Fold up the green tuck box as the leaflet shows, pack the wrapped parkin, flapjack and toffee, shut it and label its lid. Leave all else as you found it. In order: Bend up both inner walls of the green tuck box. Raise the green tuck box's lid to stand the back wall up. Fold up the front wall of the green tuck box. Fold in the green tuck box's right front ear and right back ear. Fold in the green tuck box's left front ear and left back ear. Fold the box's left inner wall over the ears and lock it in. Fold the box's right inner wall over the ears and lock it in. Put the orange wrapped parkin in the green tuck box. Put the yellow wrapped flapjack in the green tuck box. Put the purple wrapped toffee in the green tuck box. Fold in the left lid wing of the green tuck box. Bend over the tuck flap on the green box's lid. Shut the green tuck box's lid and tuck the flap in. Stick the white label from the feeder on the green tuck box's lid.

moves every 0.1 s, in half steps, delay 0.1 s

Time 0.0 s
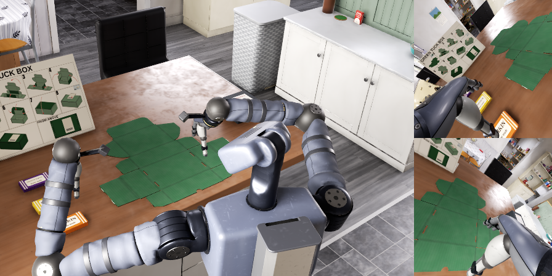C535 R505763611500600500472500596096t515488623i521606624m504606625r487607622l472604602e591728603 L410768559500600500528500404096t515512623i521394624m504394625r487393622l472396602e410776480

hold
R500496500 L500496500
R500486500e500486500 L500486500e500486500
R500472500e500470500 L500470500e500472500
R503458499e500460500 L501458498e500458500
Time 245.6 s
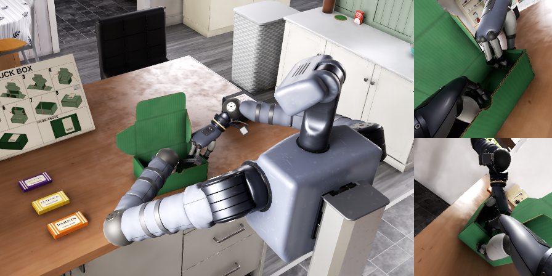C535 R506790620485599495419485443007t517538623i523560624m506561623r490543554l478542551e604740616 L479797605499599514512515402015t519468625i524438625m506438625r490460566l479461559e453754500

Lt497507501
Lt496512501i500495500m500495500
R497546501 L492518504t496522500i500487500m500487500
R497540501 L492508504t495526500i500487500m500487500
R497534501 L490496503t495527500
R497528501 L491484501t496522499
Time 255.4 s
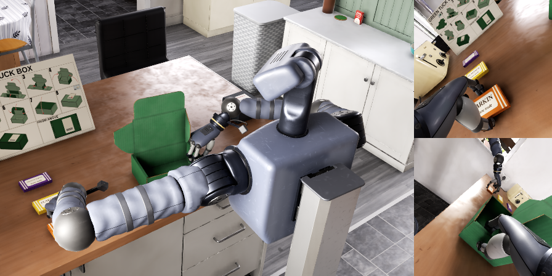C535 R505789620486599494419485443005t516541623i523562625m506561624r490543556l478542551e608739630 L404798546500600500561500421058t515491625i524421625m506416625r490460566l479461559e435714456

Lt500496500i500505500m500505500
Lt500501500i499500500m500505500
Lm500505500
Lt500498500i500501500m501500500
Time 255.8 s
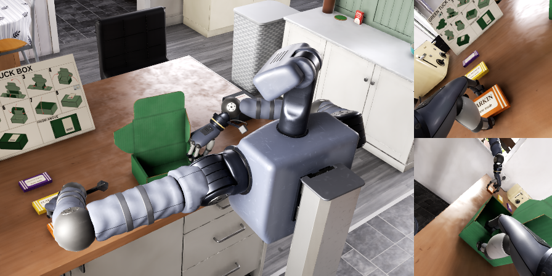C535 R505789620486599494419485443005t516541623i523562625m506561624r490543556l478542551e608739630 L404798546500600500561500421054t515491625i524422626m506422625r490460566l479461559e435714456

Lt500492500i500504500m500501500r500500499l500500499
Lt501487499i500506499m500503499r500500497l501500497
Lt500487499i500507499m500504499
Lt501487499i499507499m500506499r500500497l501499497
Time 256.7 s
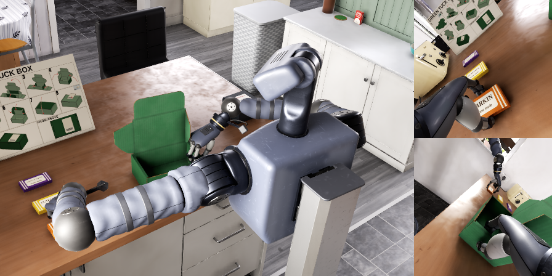C535 R505789620486599494419485443005t516541623i523562625m506561624r490543556l478542551e608739630 L404798546500600500561500421052t515489625i524422625m507422625r491460559l479461554e435714456

L507470498
L512440502
L520428514t500487499r500499499l500499499
L530434528500504500500
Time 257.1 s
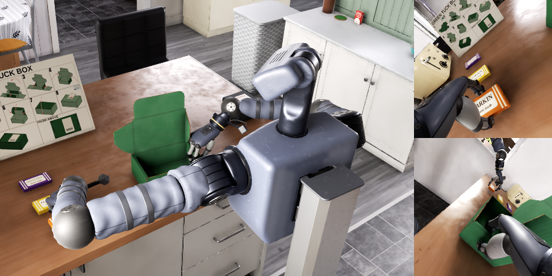C535 R505789620486599494419485443005t516541623i523562625m506561623r490543556l478542551e608739630 L407788547500600500561500421052t515489625i524422625m507422625r490459557l478459552e436710454

L542448549500508500500
L551460570500510500500r500499499l500499499
L559470583500510500500
L562472587500512500500
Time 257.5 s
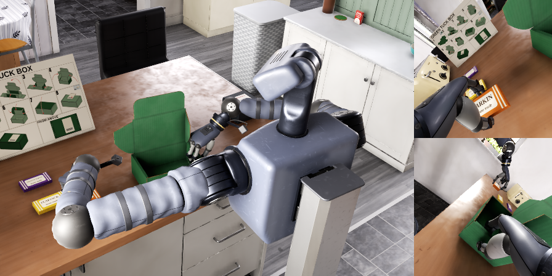C535 R505789620486599494419485443005t516541623i523562625m506561623r490543556l478542551e608739630 L417779560500600500556500417052t515489625i524423625m507422625r490458556l478458551e434717460

L562472587500512500500
L562472587500512500500e485554582
L564474587500512500500
L567476584500510500500
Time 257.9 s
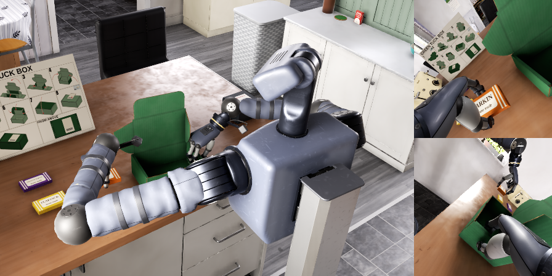C535 R505789620486599494419485443005t516541623i523562625m506561623r490543556l478542551e608740630 L431773579500600500548500412052t515489625i524423625m507422625r490458556l478458551e431729478

L575484574500508500500
L583488564
L592494557
L599500551
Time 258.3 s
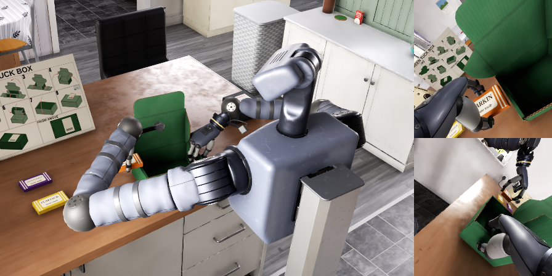C535 R505789620486599494419485443005t516541623i523562625m506561623r490543556l478542551e608740630 L449770593500600499545500411052t515489625i524423625m507422625r490458556l478458551e432738497

L600502547e522528585
L594506545500502500500e526524582
L579518541e530524570
L561532537501500498500e531528554
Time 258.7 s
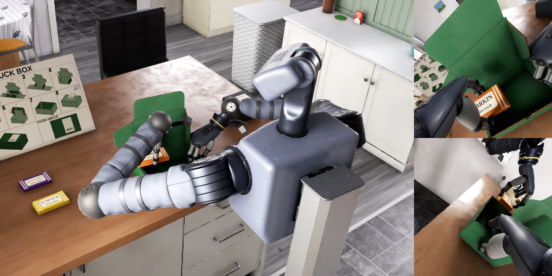C535 R505789620486599494419485443005t516541623i523562625m506561623r490543556l478542551e608739630 L468772603500600499544500410052t515489625i524423625m507422625r490458556l478458551e437744515

L540548531e527528531
L522558523e520526514
L510554514
L504546508
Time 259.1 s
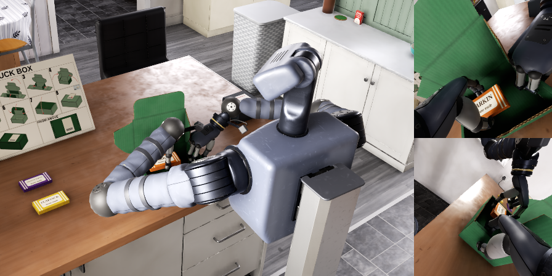C535 R505789620486599494419485443005t516541623i523562625m506561623r490543556l478542551e608739630 L474783609500600499545499410052t515489625i524423625m507422625r490458556l478458551e442750519

L501538503
L500534500
L500532500
L500534500
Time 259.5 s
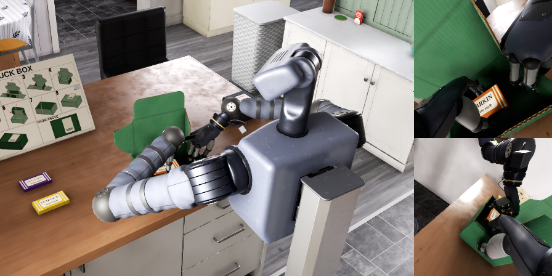C535 R505789620486599494419485443005t516541623i523562625m506561623r490543556l478542551e608739630 L475791609500600500545499410052t515489625i524423625m507422625r490458556l478458551e444753518

L500534500t502487499i500507500m499506499r500499499
L500532500
L500520500
hold
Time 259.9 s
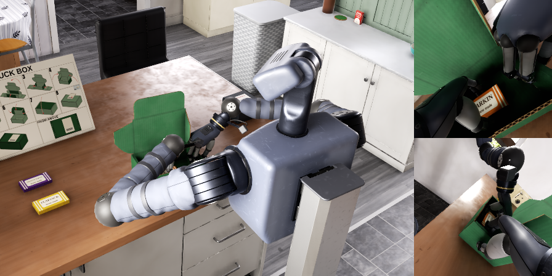C535 R505789620486599494419485443005t516541623i523562625m506561623r490543556l478542551e608739630 L475797609500600500544500410051t516489625i524423626m506422625r490457555l478458551e445755516

hold
Lt500494500i500503500m500503500
Lt499500500i500501500m500501500
Lt500501500i500498500m500498500
Lt500502500i500497500m500497500
Lt500503500i500495500m500495500
Lt500507500i500488500m500490500r500501502l500501501
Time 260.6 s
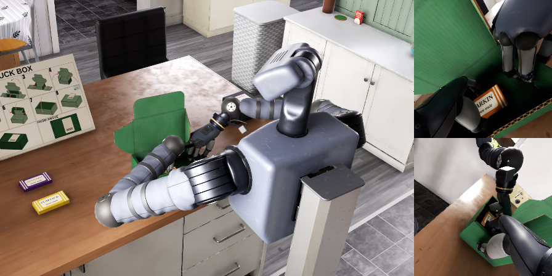C535 R505789620486599494419485443005t516541623i523562625m506561623r490543556l478542551e608739630 L475797609500600500544500410057t515492625i524420626m506420625r490457555l478458551e445755516

Lt500506500i500487499m500488500r500502506l501503503
Lt500502500m500489500r500501504l500501504
Li500498499m500493499r500501503l500501503
Li500502500r500501505l500499504
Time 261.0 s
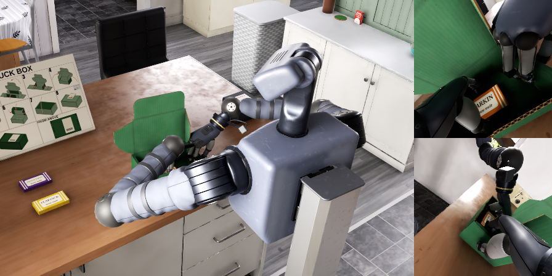C535 R505789620486599494419485443005t516541623i523562625m506561623r490543556l478542551e608739630 L475797609500600500545500410074t515497625i524408625m506407625r490459560l478460554e445755516

Lm500501500l501501505
Lm500504501r500500504
hold
Li500501500m500503500r500500501
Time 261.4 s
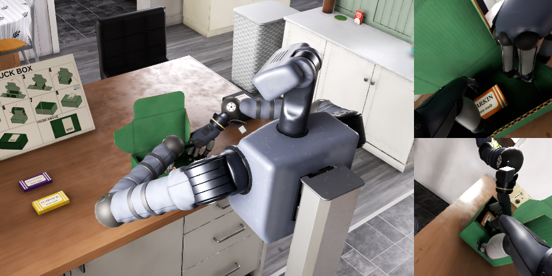C535 R505789620486599494419485443005t516541623i523562625m506561623r490543556l478542551e608739630 L475797609500600500545500410071t515496625i524410625m506409625r490460565l479461559e445755516

hold
Lm500502500
Lm500501500
L501498498
L501498496
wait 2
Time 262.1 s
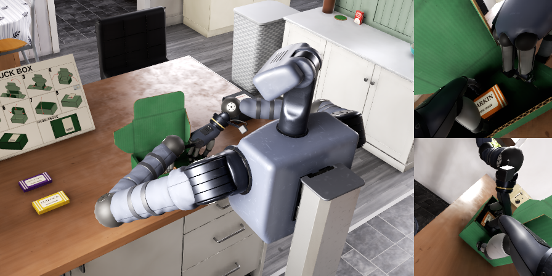C535 R505789620486599494419485443005t516541623i523562625m506561623r490543556l478542551e608739630 L475797608500600500544500410070t515496625i524411625m506411625r491460566l479461559e445755516

L499454496t500503500i500497500m500497500
L499408491e478464513
L493392489e474454514
L485402484
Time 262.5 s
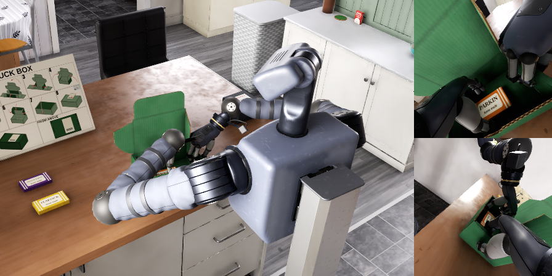C535 R505789620486599494419485443005t516541623i523562625m506561623r490543556l478542551e608739630 L475784607500600500545500410075t515498625i524408625m506409625r491460566l479461559e441749518

L464426476
L440452467
L417476459
L404490454
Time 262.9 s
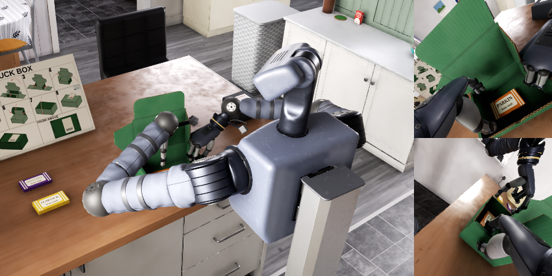C535 R505789620486599494419485443005t516541623i523562625m506561623r490543556l478542551e608739630 L465770601500600500544500410076t515499625i524408625m506408625r491460566l479461559e435742509

L398498452
L398502452
L398506454499496502500e485462420
L396510458499494502500
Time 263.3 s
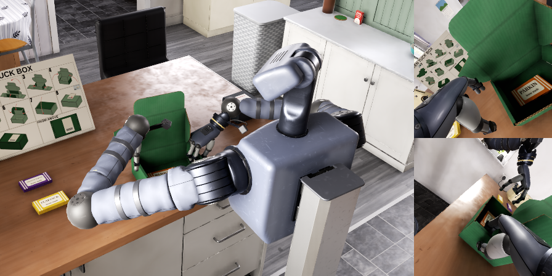C535 R505789620486599494419485443005t516541623i523562625m506561623r490543556l478542551e608739630 L443770591500600500545500411076t515499625i524408625m506408625r491460566l479461559e431735491

L395514462500492500500
L396518464500490500500
L395520466500488500500
L395520466500488500500
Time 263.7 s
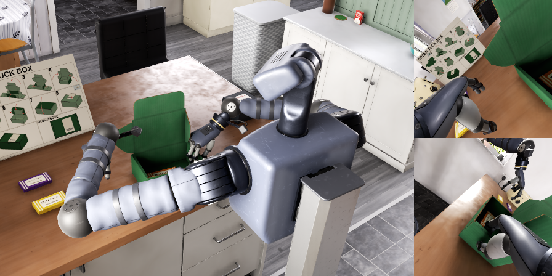C535 R505789620486599494419485443005t516541623i523562625m506561623r490543556l478542551e608739630 L421773582500600500551500414076t515499625i524408625m506408625r491460566l479461559e430730480

L395520466500490500500
L395520466500490500500
L393520465500488500500
L402518466499490502500
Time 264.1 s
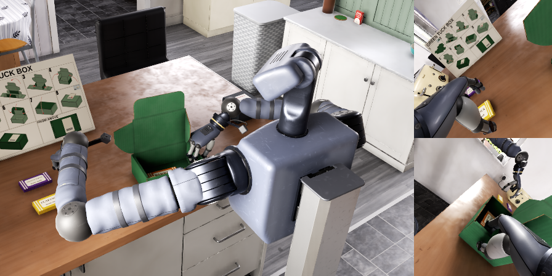C535 R505789620486599494419485443005t516541623i523562625m506561623r490543556l478542551e608739630 L398777575501600500557499418076t515499625i524408625m506408625r491460566l479461559e431729476

L439512480499494502500
hold
L500500500
hold
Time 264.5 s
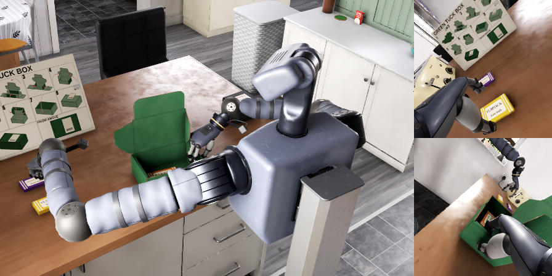C535 R505789620486599494419485443005t516541623i523562625m506561623r490543556l478542551e608739630 L387779571500600500560499420076t515499625i524408625m506408625r491460566l479461559e431729477

hold
hold
L496528499
L492552497
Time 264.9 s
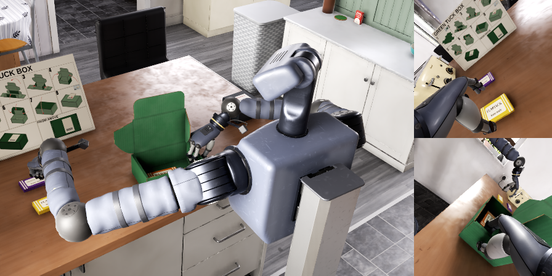C535 R505789620486599494419485443005t516541623i523562625m506561623r490543556l478542551e608739630 L387781571500600500560500420076t515499625i524408625m506408625r491460566l479461559e431729477

L492562497e502512505
L496556501
L499544502
L500534500
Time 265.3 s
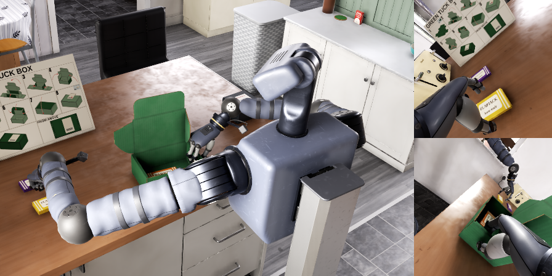C535 R505789620486599494419485443005t516541623i523562625m506561623r490543556l478542551e608739630 L386793570500600499560499420076t515499625i524408625m506408625r491460566l479461559e431732478

L498528499
L500524500
L502516501
hold
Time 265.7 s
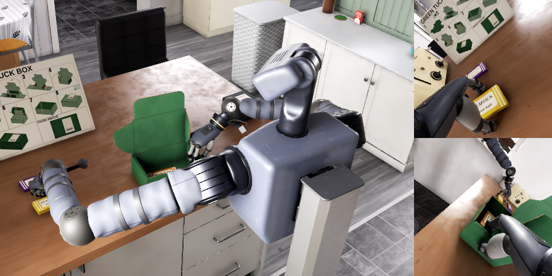C535 R505789620486599494419485443005t516541623i523562625m506561623r490543556l478542551e608739630 L386798570500600500560500420076t515499625i524408625m506408625r491460566l479461559e432734479

hold
Lm501499500
Lt500497499i500505500m501504500
Li500506500m501505500
Lt500496500i500506500
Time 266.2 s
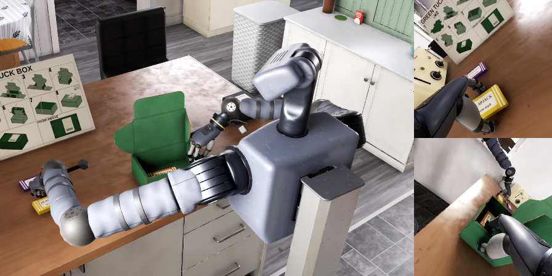C535 R505789620486599494419485443005t516541623i523562625m506561623r490543556l478542551e608739630 L386798570500600500560500420071t515497624i524412625m506410625r491460566l479461559e432734479

Lt500494500i500506500m500505500
Lt500494500i500506500m500505500
Lt500495500i500506500m500505500
Lt500495500i500505500m500505500
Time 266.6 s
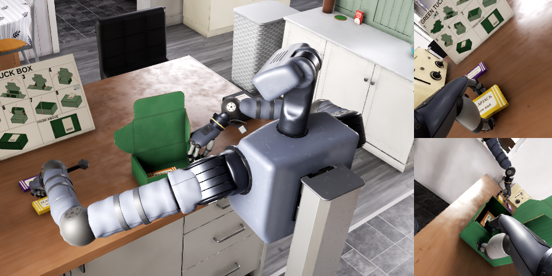C535 R505789620486599494419485443005t516541623i523562625m506561623r490543556l478542551e608739630 L386798570500600500560500420059t515491624i524418625m507415625r491460566l479461559e432734479

Lt500495500i500505500m500505500
Lt500495500i500505500m500505500
Lt500496500i500505500m500504500
Lt500501500i499500500m500501500
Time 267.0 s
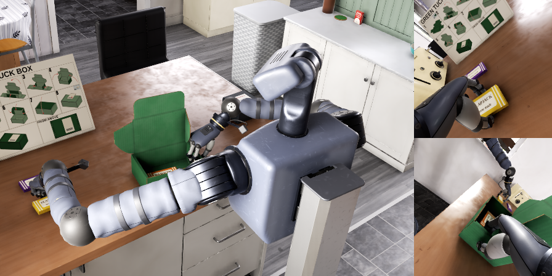C535 R505789620486599494419485443005t516541623i523562625m506561623r490543556l478542551e608739630 L386798570500600500560500420052t515488624i524421625m507421625r491460566l479461559e432734479

Lt500496500i499502500m500501500
Lt500491500i499504500m500503500r500499498l500500498
Lt500487499i499505500m500504500r500500497
L498502499i500506500m500505499l501500497
Lt501488498i500508499m500507498r500500497
Lm500507499r500500497l501499497
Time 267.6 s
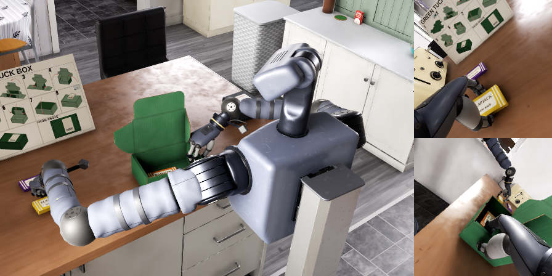C535 R505789620486599494419485443005t516541623i523562625m506561623r490543556l478542551e608739630 L386798570500600500560500420049t515485624i524421626m507421625r491460563l479461557e432734479

Li499508499
Lm499506499r499500497l500500498
L502496501l500500498
L506470500r500499497l500500498
L512440502
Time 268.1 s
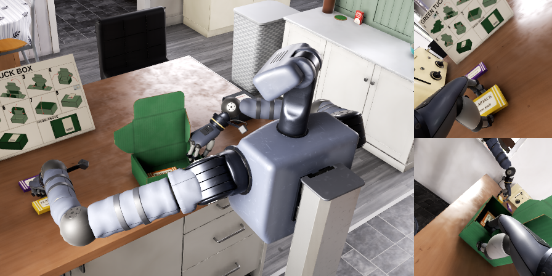C535 R505789620486599494419485443005t516541623i523562625m506561623r490543556l478542551e608739630 L386797570500600499560499420049t515485624i524422625m506421625r490460559l479460553e432733478

L523428506r500499498l500499498
L539434510500502500500
L561448520500506500500
L580460527500508500500r499498499l500499499
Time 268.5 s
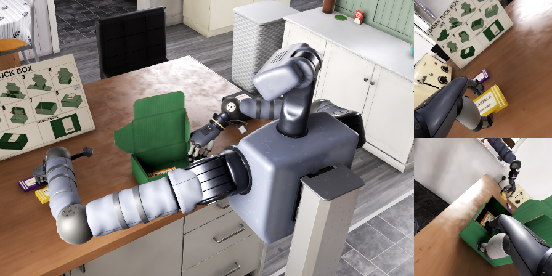C535 R505789620486599494419485443005t516541623i523562625m506561623r490543556l478542551e608739630 L393783572500600500560500420049t515485624i524422625m506421625r490459557l478459551e431729475

L592470534500510500500
L598472536500512500500
L600472536501512498500
L600472536501510498500
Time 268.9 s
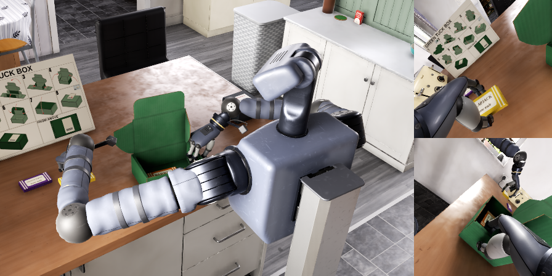C535 R505789620486599494419485443005t516541623i523562625m506561623r490543556l478542551e608739630 L413776579499600500553500415049t515485624i524422625m506422625r490457556l478458551e431730478

L600474536498510499500e496510539
L600478536498510499500
L599480538501508498500
L598488540501506498500
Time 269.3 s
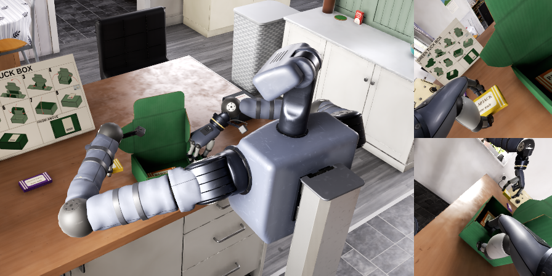C535 R505789620486599494419485443005t516541623i523562625m506561623r490543556l478542551e608739630 L434771587500600500547500412049t515485624i524422625m506422625r490457556l478458551e431734488

L597494544
L597498548
L597502548
L595504548
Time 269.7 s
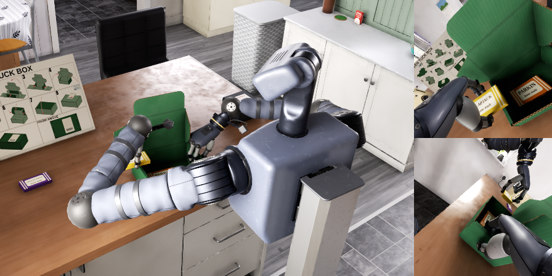C535 R505789620486599494419485443005t516541623i523562625m506561623r490543556l478542551e608739630 L455770596500600500545500411049t515485624i524422625m506422625r490457556l478458551e434741505

L582512545e529524577
L567526539e529522562
L544544531e525524537
L525556524
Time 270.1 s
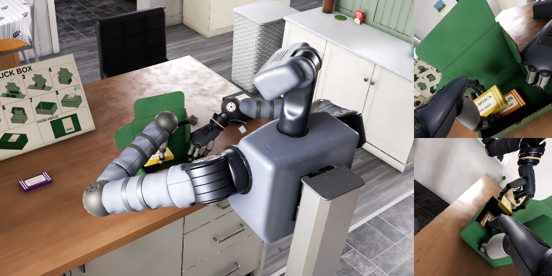C535 R505789620486599494419485443005t516541623i523562625m506561623r490543556l478542551e608739630 L472774605500600500545500411049t515485624i524422625m506422625r490457556l478458551e440747518

Rt499510496 L511554517
L505548510
L502540505
L500536500
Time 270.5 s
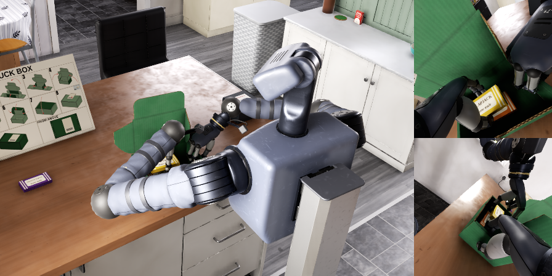C535 R505789620486599494419485443006t516541623i523562625m506561623r490543556l478542551e608739630 L474785609500600500545499411049t515485624i524422625m506422625r490457556l478458551e443751519

L498532499
L500532500
L500520500t500488499m500506499
hold
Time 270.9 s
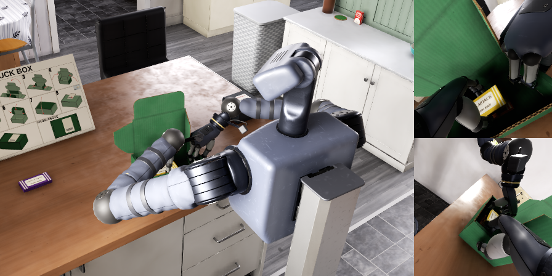C535 R505789620486599494419485443006t516541623i523562625m506561623r490543556l478542551e608739630 L475792609500600500545500411049t515485624i524422625m506422625r490457556l478458551e444754517

hold
hold
Lt500494500i500503500m500503500
Lt501500500i500499500m500501500
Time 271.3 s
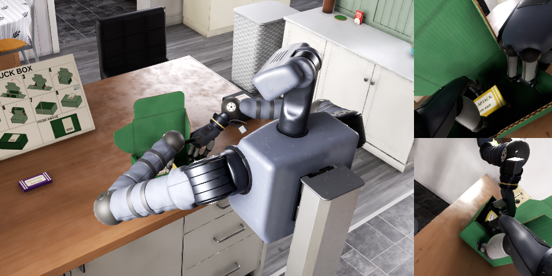C535 R505789620486599494419485443006t516541623i523562625m506561623r490543556l478542551e608739630 L474793609500600500545500411049t515486624i524422625m506422625r490457556l478458551e444754517

Lt500501500i500498500m500498500
Lt500502500i500497500m500497500
Lt500503500i500496500m500496500
Lt500507500i500493500m500493500r500501502l500501501
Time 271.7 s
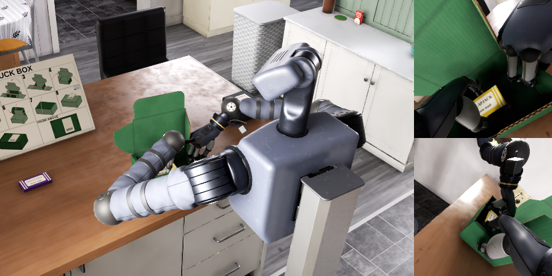C535 R505789620486599494419485443006t516541623i523562625m506561623r490543556l478542551e608739630 L474792609500600500545500411055t515488625i524419626m506419625r490457556l478458551e444754517

Lt500507500i500493500m500493500r501503503l501502505
Lr500502506l500501504
Lt500502500r500501504l501502504
Ll501501504
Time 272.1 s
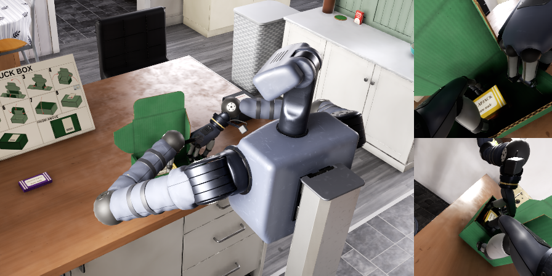C535 R505789620486599494419485443006t516541623i523562625m506561623r490543556l478542551e608739630 L474792609500600500545500411068t515495625i524412626m506412625r490460561l478460555e444754517

Lr500500502l501501504
Lr500500502
Lr500500502
Lr500500502l500500501
Lr500500502
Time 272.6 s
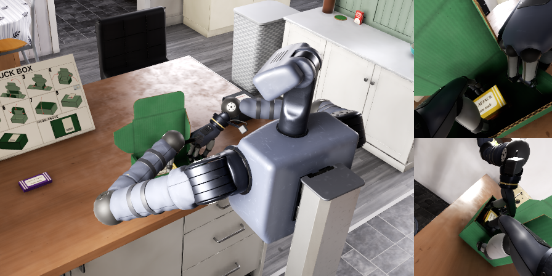C535 R505789620486599494419485443006t516541623i523562625m506561623r490543556l478542551e608739630 L474792609500600500545500411068t515495625i524412626m506412625r490460564l479461559e444754517

L501476498t500502500i500498500m500498500r500500502
L500430494e483472511
L492404486t500501500e475458510
L479408482
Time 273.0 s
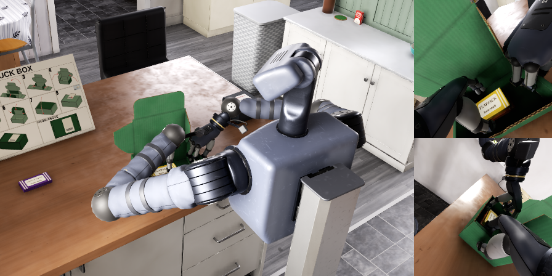C535 R505789620486599494419485443006t516541623i523562625m506561623r490543556l478542551e608740630 L474780607500600500545500411072t515497625i524410626m506410625r490460566l478461559e441749518

L459432472
L435460463
L416480457
L405492452
